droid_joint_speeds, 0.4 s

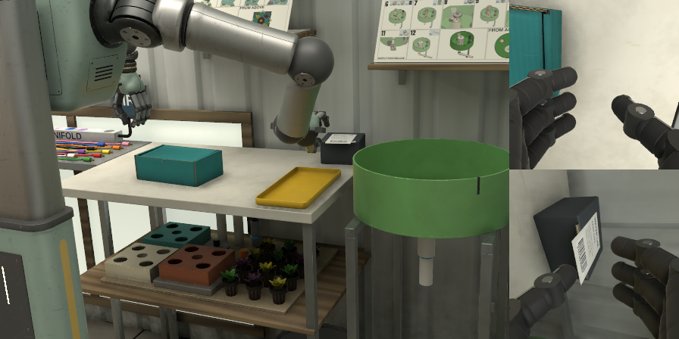R joints 50 66 -96 99 33 -28 74, 665 -373 944, 96 3 -29, 29 1 96, 29, tips 0 -24 145, 23 23 146, 0 23 147, -23 23 147. L joints 107 31 -118 100 -69 11 65, 533 177 984, -1 2 -100, 5 100 2, 30, tips 0 24 145, 23 -23 146, 0 -23 146, -23 -23 147. Torso joints 801. Base. Camera -1055 -1047 1371, 86 44 -28, 44 -90 -6

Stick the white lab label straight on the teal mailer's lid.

[-0.14, -0.30, 0.03, -0.68, 0.17, 0.37, 0.16, 0.77, 0.000, 0.000, 0.000, 0.000, 0.000, 0.000, 0.000, 0.000, 0.000, 0.000, 0.000, 0.000, 0.00, 0.00, 0.00, 0.00, 0.00, 0.00, 0.00, 0.77, 0.000, 0.000, 0.000, 0.000, 0.000, 0.000, 0.000, 0.000, 0.000, 0.000, 0.000, 0.000, 0.000, 0.000, 0.000, 0.000]
